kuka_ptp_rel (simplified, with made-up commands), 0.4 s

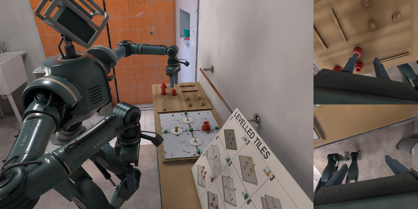R joints 64 75 -59 134 90 -99 48, 319 -286 129, -1 0 -100, 16 -99 0, 110. L joints 71 88 -73 97 89 -87 -11, 382 510 100, 2 -1 -100, -34 -94 0, 48. Torso joints 367. Base. Camera 494 -786 635, -16 87 -46, 99 15 -5

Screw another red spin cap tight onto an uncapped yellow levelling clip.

L: PTP_REL {A1 -2.76, A2 0.28, A3 -1.36, A4 -4.73, A5 -0.12, A6 3.67, A7 -3.89}
